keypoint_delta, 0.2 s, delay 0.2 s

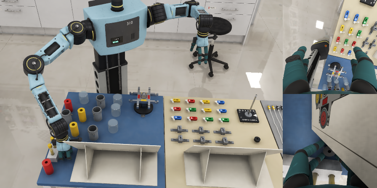R -359 1209 828, 0 100 0, 11 0 -99, 26, tips 19 -21 131, 19 21 131, -19 21 131, -19 -21 131. L 348 920 1320, 0 100 0, 21 0 -98, 112, tips 19 66 131, 19 -66 131, -19 -66 131, -19 66 131. Base. Camera 1226, 1 68 73, 100 -2 0

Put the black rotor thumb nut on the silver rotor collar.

R501501501500500491498500507t500504500i500495500m500495500r500505500 L500500500500500500500500500
